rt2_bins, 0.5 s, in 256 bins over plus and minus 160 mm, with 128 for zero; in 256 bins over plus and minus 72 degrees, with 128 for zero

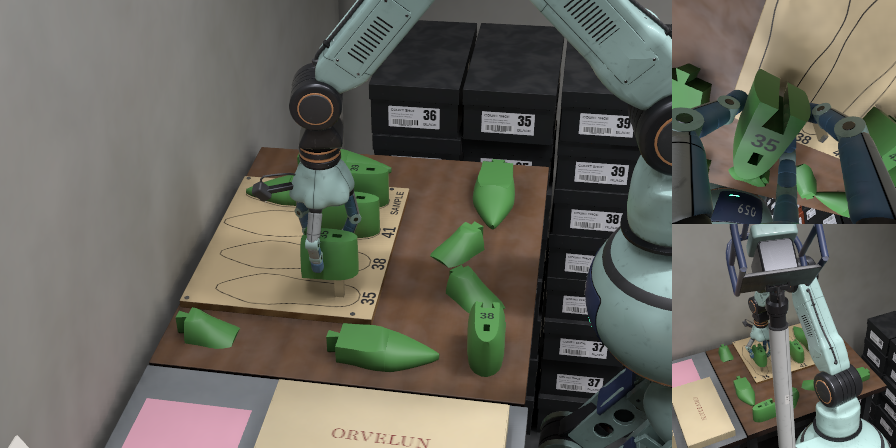R 458 65 896, 0 -1 -100, -4 -100 1, 45, tips 0 -46 148, 18 16 150, -16 14 149. Base. Camera 113 1403 1858, 20 -81 -56, -98 -21 -4

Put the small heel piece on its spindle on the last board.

0 128 128 102 128 128 128 201 128 128 128 128 128 128 128 128 128 128 128 128
